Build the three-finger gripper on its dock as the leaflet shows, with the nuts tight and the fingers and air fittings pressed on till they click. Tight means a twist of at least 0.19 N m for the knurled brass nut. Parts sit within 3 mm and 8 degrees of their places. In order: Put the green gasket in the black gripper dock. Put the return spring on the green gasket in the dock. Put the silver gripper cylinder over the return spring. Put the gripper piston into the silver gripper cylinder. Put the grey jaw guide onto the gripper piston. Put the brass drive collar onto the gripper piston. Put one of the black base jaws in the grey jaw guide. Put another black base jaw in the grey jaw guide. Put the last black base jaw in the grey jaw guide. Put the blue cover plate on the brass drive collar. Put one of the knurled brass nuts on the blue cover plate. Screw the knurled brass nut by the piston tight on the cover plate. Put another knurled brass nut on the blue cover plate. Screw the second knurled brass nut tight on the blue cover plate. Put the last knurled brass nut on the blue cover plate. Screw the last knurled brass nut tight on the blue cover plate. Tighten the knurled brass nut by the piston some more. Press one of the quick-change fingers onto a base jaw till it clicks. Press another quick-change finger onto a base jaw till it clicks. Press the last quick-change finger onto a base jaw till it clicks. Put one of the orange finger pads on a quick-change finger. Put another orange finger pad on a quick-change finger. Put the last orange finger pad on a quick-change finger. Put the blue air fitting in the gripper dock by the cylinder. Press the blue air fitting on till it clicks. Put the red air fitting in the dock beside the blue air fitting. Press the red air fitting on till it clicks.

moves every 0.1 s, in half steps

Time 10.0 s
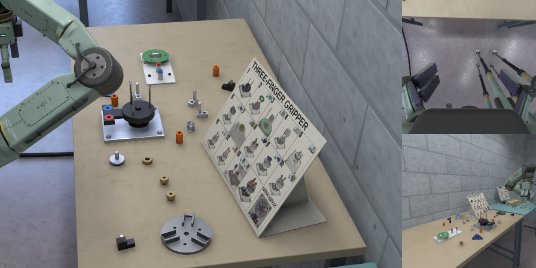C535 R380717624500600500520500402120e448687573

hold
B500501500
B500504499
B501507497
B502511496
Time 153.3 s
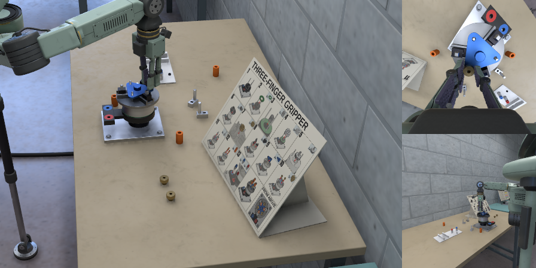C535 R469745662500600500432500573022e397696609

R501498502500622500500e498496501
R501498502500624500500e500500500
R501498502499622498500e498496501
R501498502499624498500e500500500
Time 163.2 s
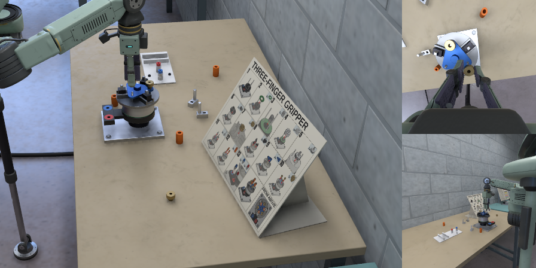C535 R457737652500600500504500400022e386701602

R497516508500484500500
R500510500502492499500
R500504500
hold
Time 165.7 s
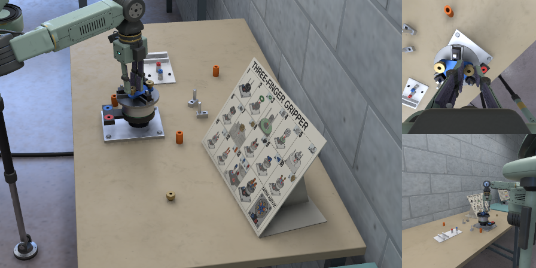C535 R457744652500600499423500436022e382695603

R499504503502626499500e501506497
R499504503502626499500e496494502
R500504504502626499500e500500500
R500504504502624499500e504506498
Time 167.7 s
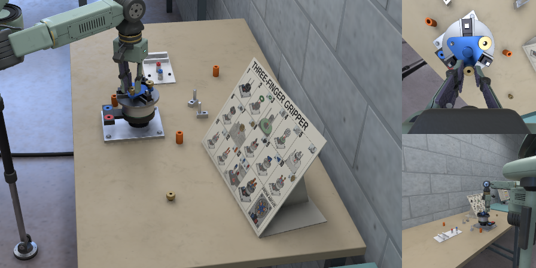C535 R457744652500600500591500458024e382692604

R501504502500440500500e513540486
R501500502500388500500
R500500500500380500500
R500500500500378500500e514534492
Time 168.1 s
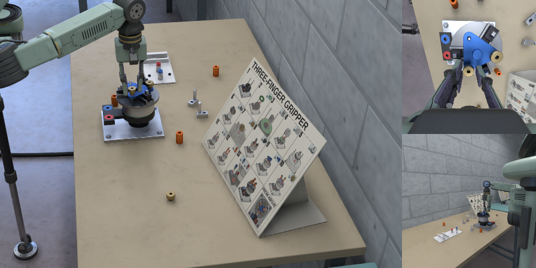C535 R457744652500600500595500531028e385701601

R500500500500376500500e509518496
R500500500500378500500e504504500
R500500500500376500500e500500500
R500502500500376500500e496492502
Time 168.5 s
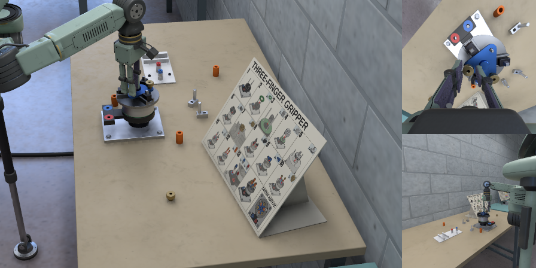C535 R458744652500600500537500593028e386704601

R500500500500376500500e500500500
R498500501500378500500e501498502
R500500500500378500500e502506499
R500500500500376500500e497498499
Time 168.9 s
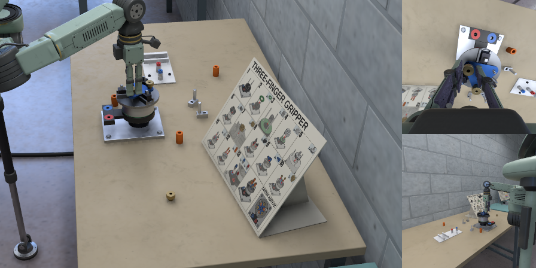C535 R457744652500600500453500588028e386703601

R500500500500376500500e502504499
R500500500500376500500e496492502
R500500500500378500500e502504499
R499500498500380500500e498496501
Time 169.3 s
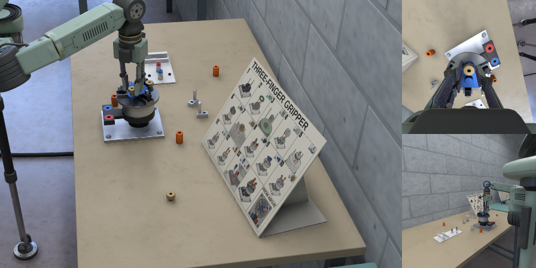C535 R457744652500600500402500521028e386703601

R500502500500380500500e504508498
R500500500500378500500e498496501
R500500500500376500500e500500500
R499500498500378500500e496494502
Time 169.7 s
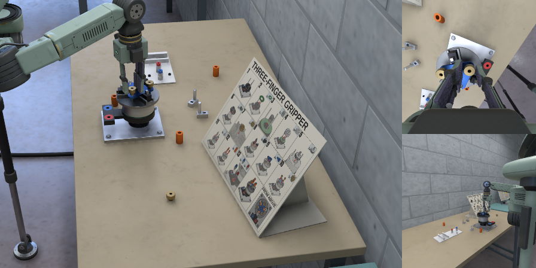C535 R457744652500600500421500439028e386703601

R500500500500374500500e502504499
R500500500500376500500e500500500
R500500500500376500500e506512498
R500500500500376500500e502504499
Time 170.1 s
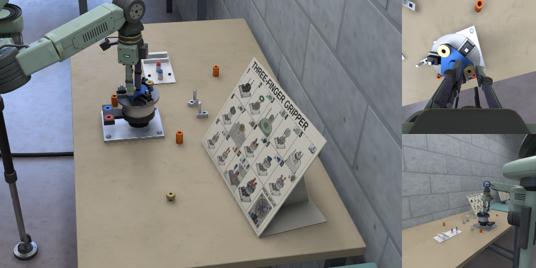C535 R457744652500600500496500400028e386704601

R502500499500392500487e504504500
R500500500500472500500
R500500500500562500500
R500500500500612500500
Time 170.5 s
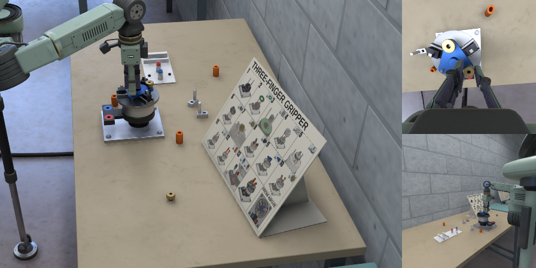C535 R458745652500600500498500400022e385702601

R498500501500622500500e478446516
R498500501500624500500e487466510
R499500503500624500492e492480506
R499500503500622500500e502502499
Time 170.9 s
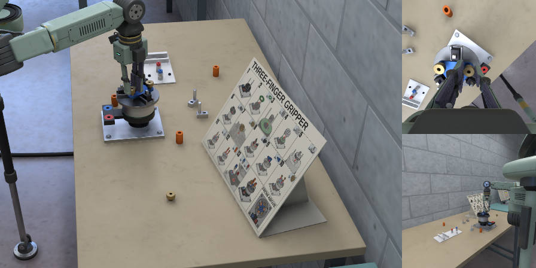C535 R457745652500600500422500437022e382695603

R499500503500622500500e500500500
R499500503500624500500e502502499
R500500504500622500500e502502499
R500500504500624500500e503500501
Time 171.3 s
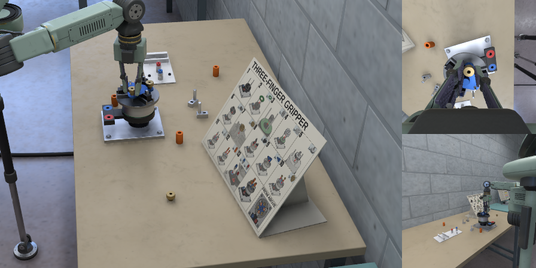C535 R457745652500600499402500520022e382695603

R500500504502624499500e504506498
R502500504502622499500e500500500
R502500504502624499500e502504499
R502500504500622500500e503502501
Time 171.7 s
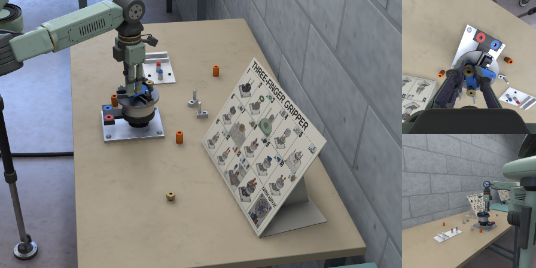C535 R457745652500600500452500588022e382695603

R502500504500624500500e502502499
R502500504500622500500e504504498
R503500503499624498500e498496501
R503500501499620498500e500500500
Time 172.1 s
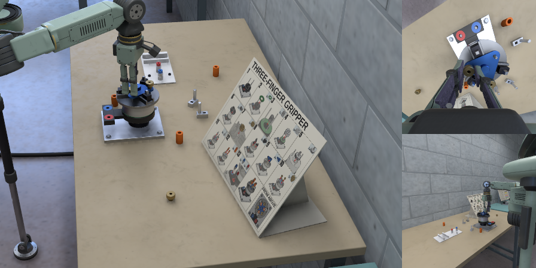C535 R457745652500600500535501594022e383695603

R503500501499624498500e497492503
R503500501500624500500e502502499
R503500501500624500500e500498500
R503500501499622498500e502502499
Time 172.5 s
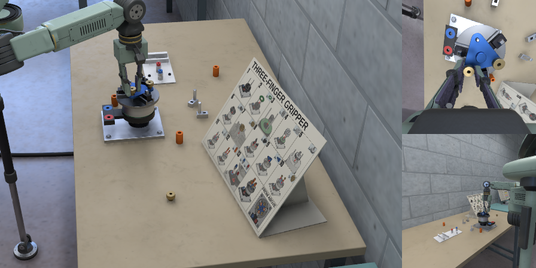C535 R457745652499600500594501533022e382695603

R503500501499626498500e499502498
R500500500500624500500e498498501
R500500500502614499500
R500500500500576500500
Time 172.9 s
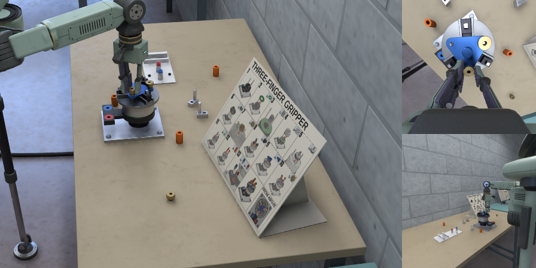C535 R457745652500600500588500453022e382693604

R500500500500532500500
hold
hold
R500500500500452500510
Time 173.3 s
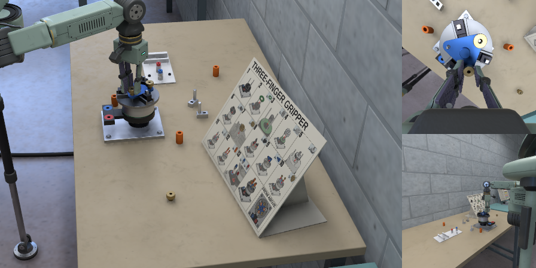C535 R457745652500600500586500450022e381691605

R500500500500404500506e517546484
R500500500500378500500
R501502502500380500500
R499500503500378500500
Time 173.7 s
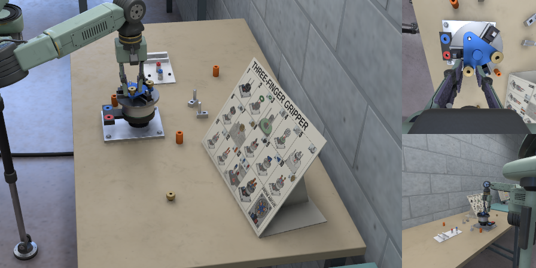C535 R458745652500600500595500531028e385701601

R498500501500380500500e507518495
R500500500500378500500e504508498
R500500500500376500500e498496501
R500500500500380500500e502506499
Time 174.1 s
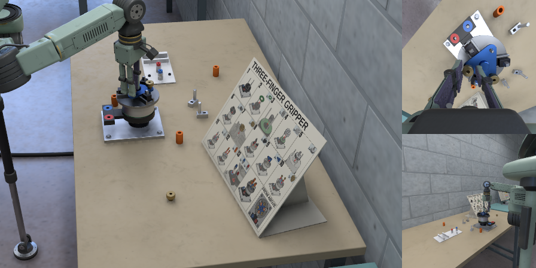C535 R457745652500600500538500593028e386704601

R500500500500380500500e498496501
R500500500500378500500e498494501
R500500500500376500500e498494501
R497500499500378500500e499504498
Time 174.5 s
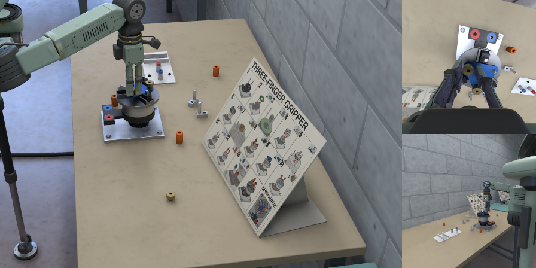C535 R457745652500600500455500589028e386703601

R500502500500378500500e500502500
R500500500500378500500e500500500
R500500500500376500500e500500500
R499500498500376500500e496494502
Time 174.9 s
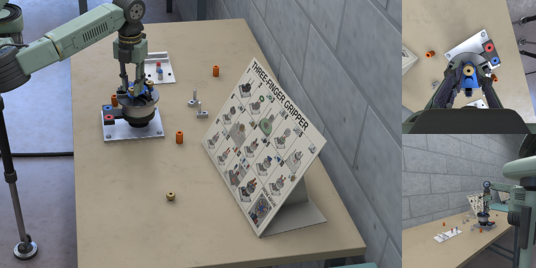C535 R457745652500600500403500524028e386704601

R499500498500378500500e500502500
R500498500500378500500e498496501
R500500500500380500500e504504500
R500500500500378500500e500498500
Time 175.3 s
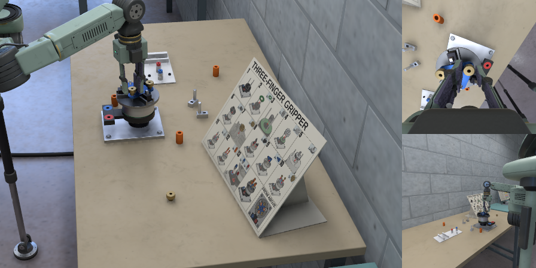C535 R457745652500600500419500441028e385703601

R500500500500380500500e504508498
R500500500500378500500e498496501
R500502500500376500500e502504499
R502500499500376500500
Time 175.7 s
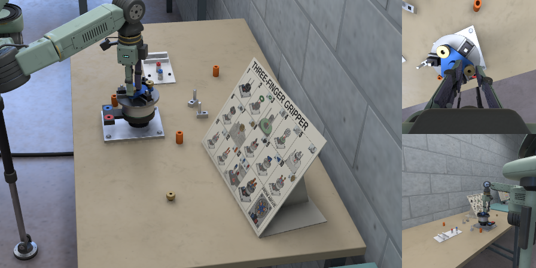C535 R457745652500600500492500400028e386704601

R502500499500392500487e509522496
R500500500500474500500
R498500501498564501500e483460507
R498500501500612500500
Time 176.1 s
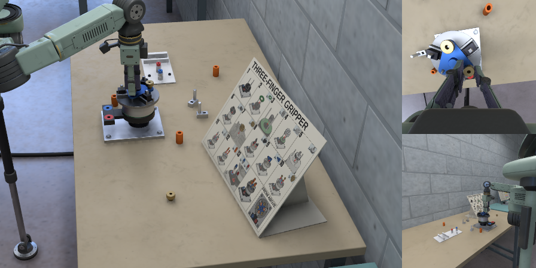C535 R457745652500600500494500400022e386703601

R498500501500624500500
R499500503500628500500e485462511
R499500503500624500492e492478508
R499500503500626500500e498496501
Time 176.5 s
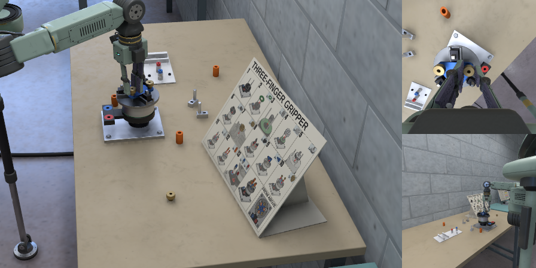C535 R457745652500600499418500442022e382696603

R499500503502624499500e496494502
R499500503502624499500e498498501
R499500503500626500500e500500500
R499500503500622500500e504506498
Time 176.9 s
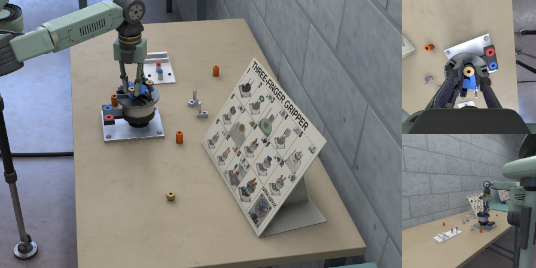C535 R457745652500600500403500526022e382695603

R499500503500622500500e501506497
R499500503500626500500e498498501
R499500503500626500500e502502499
R501500502500624500500e500498500
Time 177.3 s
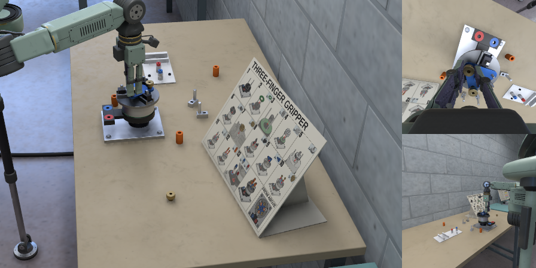C535 R457745652500600500458500591022e383696603

R501500502499622498500e499502498
R501500502499626498500e500502500
R501500502500626500500e500500500
R501500502500624500500e499494503
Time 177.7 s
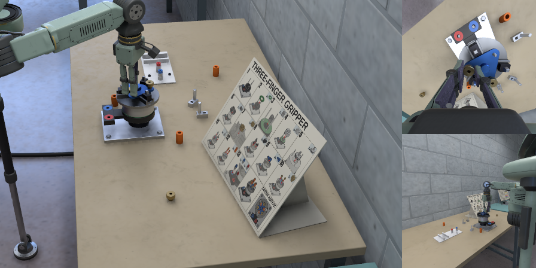C535 R457745652500600500544500590022e382696603

R501500502500624500500e498494501
R501500502500624500500e503508497
R501500502500626500500e498496501
R501500502500624500500e498498501
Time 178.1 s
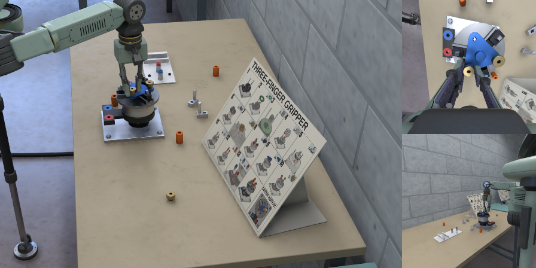C535 R457745652500600500597500524022e382695603

R501500502500624500500e495486504
R501500502500624500500e497498499
R501500502500610500510e496492502
R501500502500530500506
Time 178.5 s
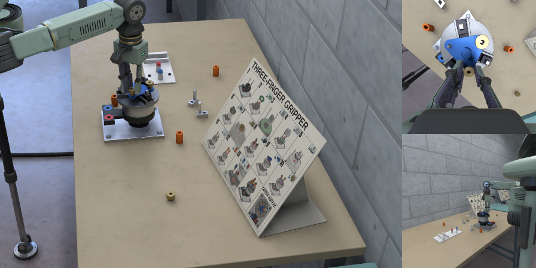C535 R458745652500600500585500448027e382694604

R500498500500436500500
R500500500500384500500
R500500500500376500500e520554485
R498500501500376500500e515542489
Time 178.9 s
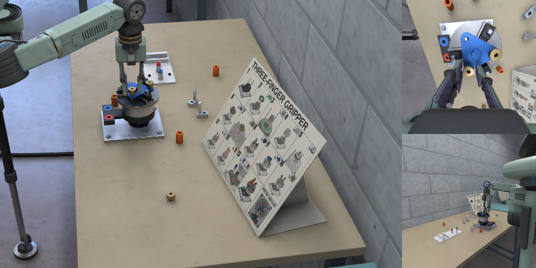C535 R457745652500600500598500521028e385701601

R500500500500374500500e507520495
R500502500500374500500e502504499
R500500500500376500500e500500500
R500500500500376500500e496492502
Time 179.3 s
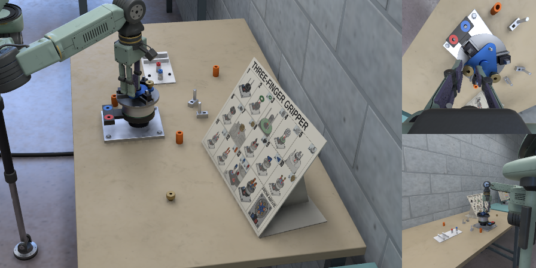C535 R457745652500600500545500590028e386704601

R500500500500376500500e500500500
R498500501500376500500e498498501
R500500500500376500500e502506499
R499500498500376500500e498496501
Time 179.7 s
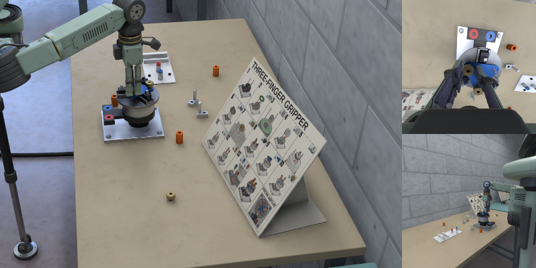C535 R457745652500600500460500592028e386703601

R500500500500376500500e502504499
R500500500500374500500e496494500
R500500500500376500500e502504499
R499500498500374500500e498496501
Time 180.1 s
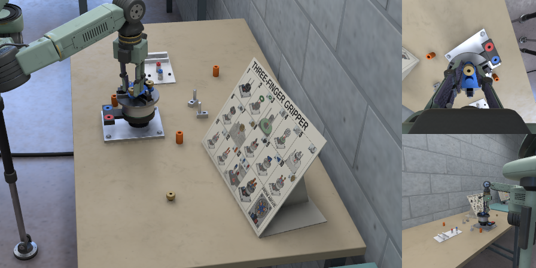C535 R457745652500600500404500527028e386703601

R500500500500376500500e500500500
R500500500500378500500e498496501
R500500500500376500500e502504499
R499500498500376500500e500500500
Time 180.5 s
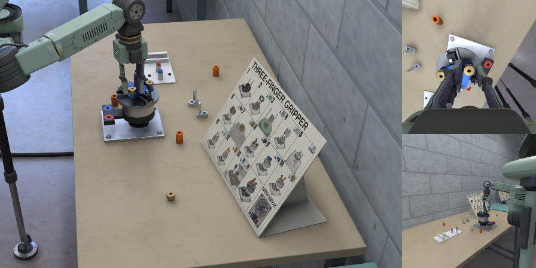C535 R457745652500600500418500443028e386703601

R500500500500374500500e502504499
R500500500500376500500e500500500
R500500500500374500500e502504499
R500500500500374500500e500500500
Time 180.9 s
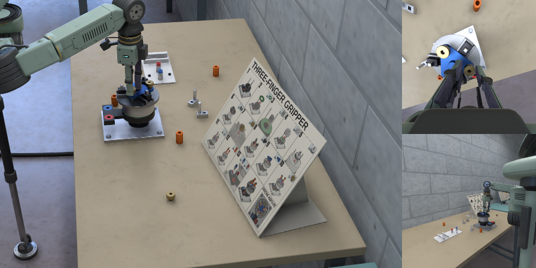C535 R457745652500600500492500400028e386704601

R500500500500384500500
R502500499500426500500
hold
R500500500
